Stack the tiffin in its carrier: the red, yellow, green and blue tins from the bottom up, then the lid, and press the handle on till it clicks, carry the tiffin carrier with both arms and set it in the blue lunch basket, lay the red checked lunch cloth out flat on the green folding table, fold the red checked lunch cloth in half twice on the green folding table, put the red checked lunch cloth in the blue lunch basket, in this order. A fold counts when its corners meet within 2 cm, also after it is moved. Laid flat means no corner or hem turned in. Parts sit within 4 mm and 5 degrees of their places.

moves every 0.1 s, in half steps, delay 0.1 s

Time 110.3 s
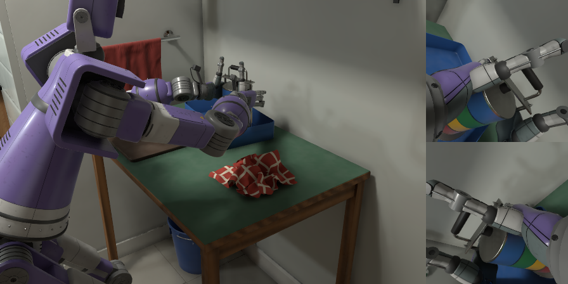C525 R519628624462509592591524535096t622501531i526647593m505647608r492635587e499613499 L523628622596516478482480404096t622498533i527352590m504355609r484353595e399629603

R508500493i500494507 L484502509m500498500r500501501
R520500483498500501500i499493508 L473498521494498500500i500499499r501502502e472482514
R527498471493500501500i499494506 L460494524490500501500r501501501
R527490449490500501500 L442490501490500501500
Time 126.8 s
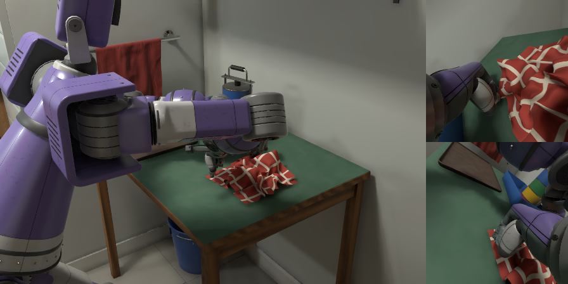C525 R495668544500600509495491599000t521544580i517549625m506543574r490540567e523586456 L533669570509600501401509486000t521456580i517453624m506456574r490460566e430620572

R476504491
R475504490
R476504491
R478504490
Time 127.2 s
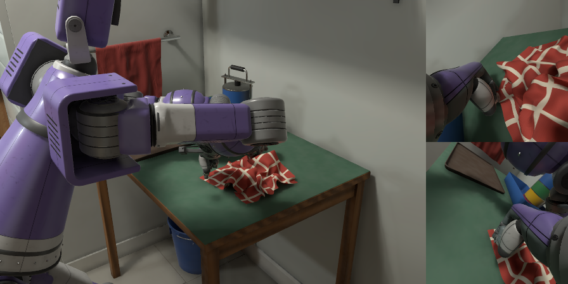C525 R490669543500600509495491599000t521544580i517548625m506543574r490540567e523588455 L533669570509600501401509486000t521456580i517453624m506456574r490460566e430620572

R478504490
R479504492
R486504493
hold
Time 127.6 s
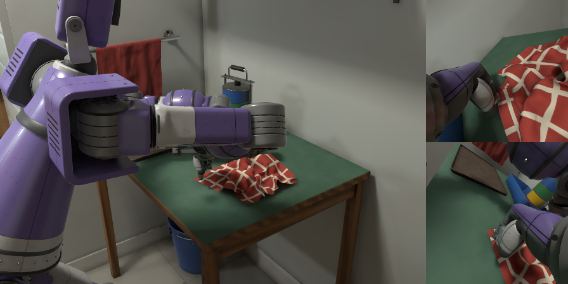C525 R486669541500600509495491599000t521544580i517548624m506543574r490540567e523590455 L533669570509600501401509486000t521456580i517453624m506456574r490460566e430620572

Li499498500
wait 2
Li499496501
hold
L501504504
L503504513
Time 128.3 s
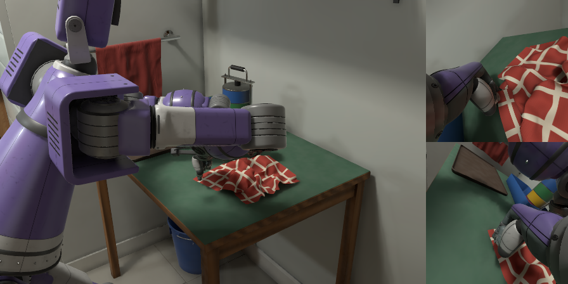C525 R486669541500600509495491599000t521544580i517548625m506543574r490540567e523590455 L533669570509600501401509486000t521456580i517453624m506456574r490460566e430620572

L504504520
R497504500 L506504524
L506504524
L504504520
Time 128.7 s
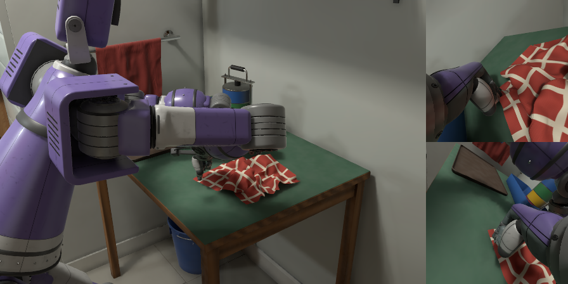C525 R486669541500600509495491599000t521544580i517548625m506543574r490540567e523590455 L534669574509600501401509486000t521456580i518454624m506456574r490460566e431619572

L503504516
Li499494501
hold
Li499493502
hold
L498502504i498492502
L500492503i498491502
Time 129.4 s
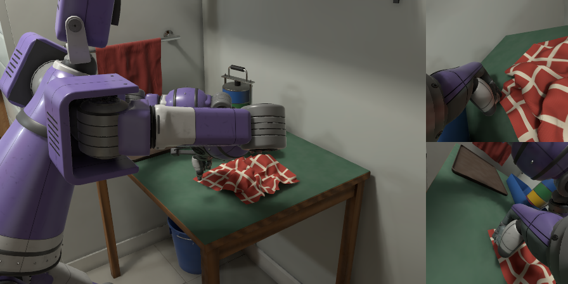C525 R486669541500600509495491599000t521544580i517548625m506543574r490540567e523590455 L534669575509600501401509486000t521456580i518454624m506456574r490460566e432619572

L500478503i498491502
L501474492i499494501
L496482480i500501500
L497500479
